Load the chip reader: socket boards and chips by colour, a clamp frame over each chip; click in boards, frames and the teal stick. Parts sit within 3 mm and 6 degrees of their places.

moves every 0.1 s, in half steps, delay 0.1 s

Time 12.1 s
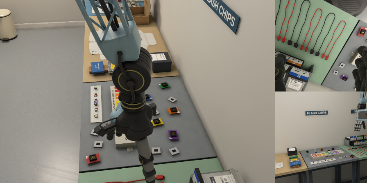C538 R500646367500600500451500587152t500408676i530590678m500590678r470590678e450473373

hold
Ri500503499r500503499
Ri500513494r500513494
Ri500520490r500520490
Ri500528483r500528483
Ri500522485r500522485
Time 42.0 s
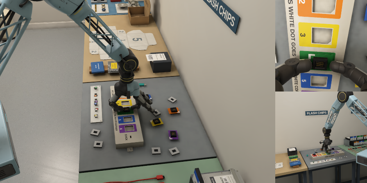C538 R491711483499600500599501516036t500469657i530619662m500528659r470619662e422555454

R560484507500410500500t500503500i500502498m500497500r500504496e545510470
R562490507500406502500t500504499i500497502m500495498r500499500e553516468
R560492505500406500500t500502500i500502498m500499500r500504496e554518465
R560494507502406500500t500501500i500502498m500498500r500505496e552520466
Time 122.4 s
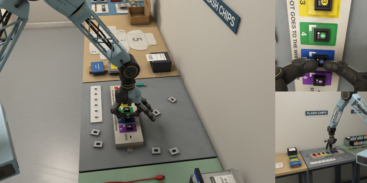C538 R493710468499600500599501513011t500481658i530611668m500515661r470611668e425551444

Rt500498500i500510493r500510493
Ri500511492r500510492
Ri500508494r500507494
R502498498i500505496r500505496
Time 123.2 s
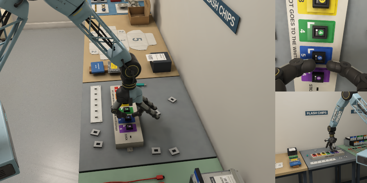C538 R495708467500600500599500514023t500476658i530624658m500522660r470624658e425550443

R589496428500488502500e554520463
R591498426500488500500
R589502428500488500500
R591504428500488498500
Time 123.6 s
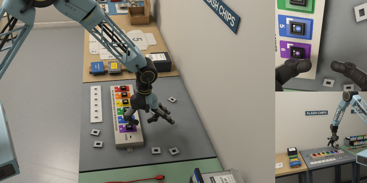C538 R514706451500600500597500523038t500468658i530624657m500530660r470624657e437555434

R591508428500488498500
R589510430502488498500
R581514434500488500500
R573518439500490500500
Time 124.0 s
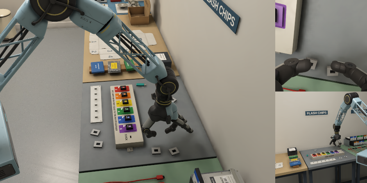C538 R533708436500600500595500532039t500468658i530625657m500530660r470624657e450562426

R554522455500492498500
R535524472500494498500
R515516487
R506506496
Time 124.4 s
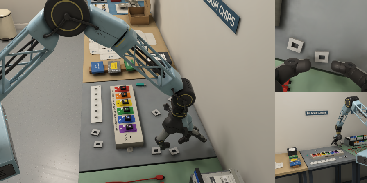C538 R543713428499600500593501537039t500468658i530625657m500530660r470624657e456568422

hold
hold
R500514502
R498528500
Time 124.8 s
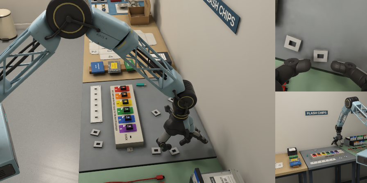C538 R543713428500600500593500537039t500468658i530625657m500530660r470624657e456568422

R498536500
R500532500t500503500m500498500
R500520500t500507500m500495500
R500512500t500506500
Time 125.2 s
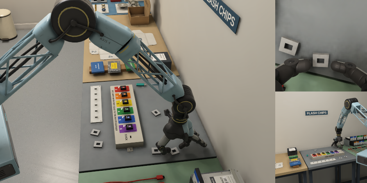C538 R543720428500600500593500537037t500469658i530625657m500529660r470624657e459572423

Rm500495500
Rt500502500m500495500
Rt500497500m500499500
Rt500499499i500498502m500497499r500497503
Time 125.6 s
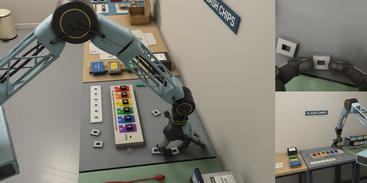C538 R543720428500600500593500537028t500473658i530625657m500524660r470624657e459572423

Rt500500498i500495505r500493506
Rt500502499i500493506m500496499r500493506
R498496502t500504499m500495498r500493506
R496476502t500505498i500495504m500493497r500493505
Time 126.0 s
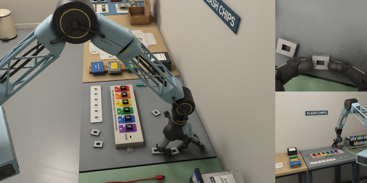C538 R543720428500600500593500537028t500472658i530619662m500523660r470618662e459572423

R486454507500502500500t500506498i500496503m500492497r500496503
R455440524500508500500i500496503m500491496
R422442544500512500500t500507498i500497502m500490496r500497502
R398454557500514500500t500507497i500496503m500489495
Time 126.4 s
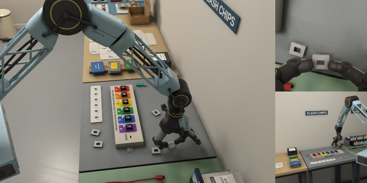C538 R537711431500600500594500534028t500472658i530615665m500523660r470614666e454566423

R393468559500516500500t500508497i500496503m500488495r500496503
R391480559500516502500t500508496i500496503m500487494r500496502e426452535
R391486559500516502500e429458533
R394492557500514502500t500509496m500486494r500497502e435466529
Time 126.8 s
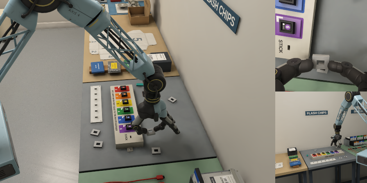C538 R515705443501600500597499523028t500472658i530610669m500523660r470608669e438553430

R404498550500514502500t500510495m500485493r500494503e445472525
R428504539500510502500i500499501m500484493e461484520
R449506528500508502500e477492515
R475506513t500511495m500483492r500496502e490498506
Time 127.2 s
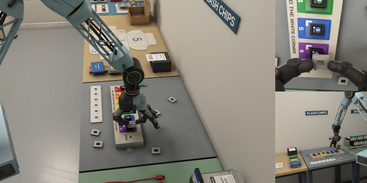C538 R497705453501600500599499514028t500472658i530609669m500523660r470602673e426547435

R490502504t500512494m500482491r500495502e498500502
Re502502500
Rr500496502
R500502500
R502508500500500502500
